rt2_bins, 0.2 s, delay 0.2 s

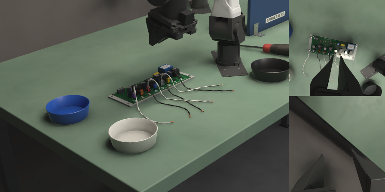R 301 -244 127, 0 -2 -100, -6 100 -2, 75. L 265 431 126, 18 -20 -96, -75 -67 0, 18. Camera 297 1539 503, 0 -90 -43, -100 3 -7

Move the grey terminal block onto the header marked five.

1 128 128 128 128 128 128 0 128 128 128 128 128 128 193
